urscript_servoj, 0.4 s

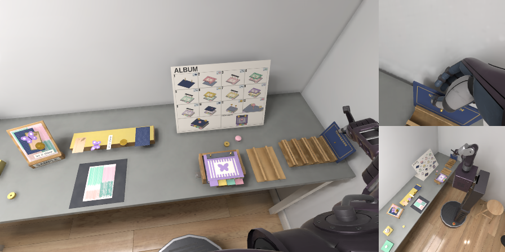R joints 23 64 -41 34 46 -26 99, 381 -714 961, 45 -6 -89, -12 -99 0, 16, tips 13 25 104, 20 54 105, 6 54 105, -8 34 56, -18 33 50. Torso joints 863. Base. Camera 121 -22 1575, 57 -14 -81, -24 -97 0
servoj([0.3971, 1.1164, -0.7200, 0.6009, 0.7984, -0.4516, 1.7195])
rq_move(204)
set_thumb([0.013, 0.025, 0.104])
set_index([0.020, 0.054, 0.105])
set_middle([0.006, 0.054, 0.105])
set_ring([-0.008, 0.034, 0.056])
set_little([-0.018, 0.033, 0.050])
set_torso([0.863])
set_base([0.000, 0.000, 0.0000])

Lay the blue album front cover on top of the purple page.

servoj([0.4218, 1.0887, -0.7222, 0.5451, 0.8211, -0.4316, 1.6686])
rq_move(248)
set_thumb([0.013, 0.032, 0.104])
set_index([0.020, 0.045, 0.105])
set_middle([0.005, 0.047, 0.105])
set_base([0.000, 0.000, 0.0001])
